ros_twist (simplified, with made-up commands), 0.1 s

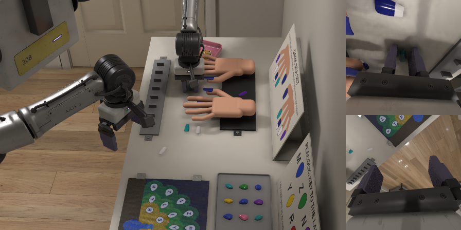R 505 -141 275, 0 0 -100, 0 -100 0, 94. L 360 338 12, 0 0 -100, -85 -53 0, 26. Base. Camera 1234 -853 1232, -46 58 -67, 81 58 -6

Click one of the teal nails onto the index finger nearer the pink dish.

right_twist: {linear: {x: 0.000, y: 0.000, z: 0.000}, angular: {x: 0.00, y: 0.00, z: 0.00}}
right_gripper: {position: 0.094}
left_twist: {linear: {x: 0.005, y: 0.002, z: -0.004}, angular: {x: 0.00, y: 0.00, z: 0.00}}
left_gripper: {position: 0.012}
cmd_vel: {linear: {x: 0.000, y: 0.000}, angular: {z: 0.00}}
